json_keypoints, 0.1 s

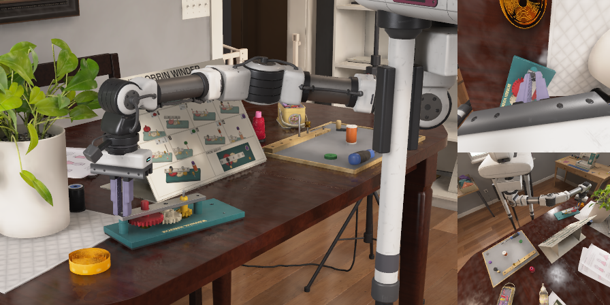R 251 684 70, 1 3 -100, 62 78 3, 10. Base. Camera -1139 999 583, 90 -35 -27, -37 -93 -1
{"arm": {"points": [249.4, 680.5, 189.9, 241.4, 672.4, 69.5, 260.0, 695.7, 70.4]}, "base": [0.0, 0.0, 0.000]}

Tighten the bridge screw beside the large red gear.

{"arm": {"points": [250.6, 677.9, 190.0, 242.8, 675.7, 69.8, 261.1, 684.0, 70.1]}, "base": [0.0, -0.3, 0.000]}
